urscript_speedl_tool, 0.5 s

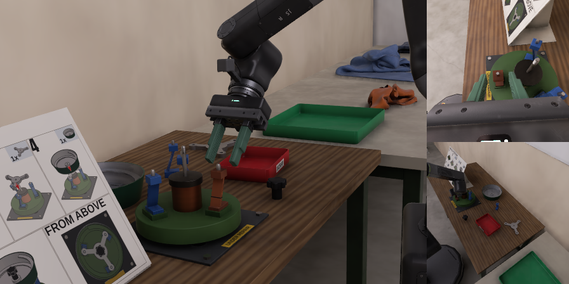R -1 319 1023, -36 71 -61, -86 0 51, 40. Base. Camera 465, -2 27 96, 100 6 0

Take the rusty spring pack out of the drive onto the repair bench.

speedl(in_tool([-0.013, 0.000, 0.055, 0.00, 0.00, 0.00]), a=5)
rq_move(162)
set_base([0.000, 0.000, 0.000])
